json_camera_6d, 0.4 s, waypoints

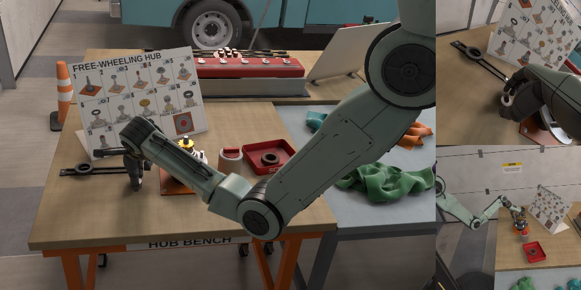R -235 98 1163, -6 83 56, -15 -56 81, 40, tips 19 27 149, 31 85 150, 8 86 150, -14 48 80. Camera 774, 7 -83 -56
{"arm": {"position": [-0.235, 0.098, 1.163], "rotation": [-0.987, 0.029, -0.157, -0.146, -0.562, 0.814], "gripper": 0.040, "thumb": [0.019, 0.027, 0.149], "index": [0.031, 0.085, 0.150], "middle": [0.008, 0.086, 0.150], "ring": [-0.014, 0.048, 0.080]}}

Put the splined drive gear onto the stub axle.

{"arm": {"position": [-0.236, 0.103, 1.167], "rotation": [-0.988, 0.024, -0.150, -0.138, -0.562, 0.815], "gripper": 0.026, "thumb": [0.019, 0.033, 0.149], "index": [0.031, 0.076, 0.150], "middle": [0.008, 0.078, 0.150], "ring": [-0.014, 0.048, 0.080]}}
